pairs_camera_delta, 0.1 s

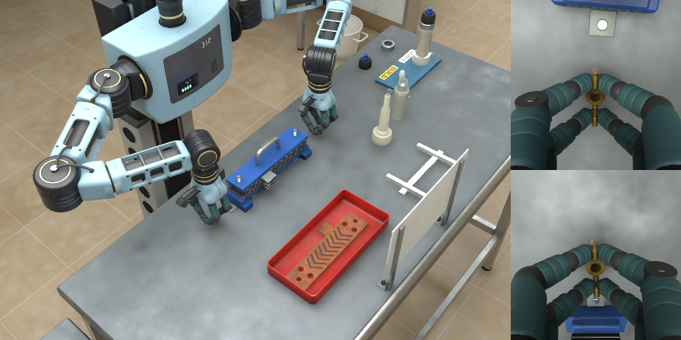R -107 108 1472, 5 70 72, -74 -45 49, 0, tips 18 -9 130, 19 7 130, -19 9 130, -19 -8 130. L 175 -125 1680, 4 70 72, -79 -42 45, 0, tips 18 7 131, 19 -9 132, -19 -9 130, -19 7 131. Base. Camera 1162, -5 -70 -72

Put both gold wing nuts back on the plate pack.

R: position x=-1 y=-30 z=-30 rotation rx=-0.3 ry=-5.9 rz=-6.1 grip=-1 thumb thumb_x=+0 thumb_y=+12 thumb_z=-6 index index_x=+0 index_y=-21 index_z=-11 middle middle_x=+0 middle_y=-21 middle_z=-12 ring ring_x=+0 ring_y=+20 ring_z=-11 | L: position x=-2 y=-31 z=-32 rotation rx=-0.4 ry=-7.0 rz=-7.1 thumb thumb_x=+0 thumb_y=-15 thumb_z=-8 index index_x=+0 index_y=+25 index_z=-14 middle middle_x=+0 middle_y=+20 middle_z=-11 ring ring_x=+0 ring_y=-20 ring_z=-11 | base forward=+0 left=+0 turn_left=+0.0
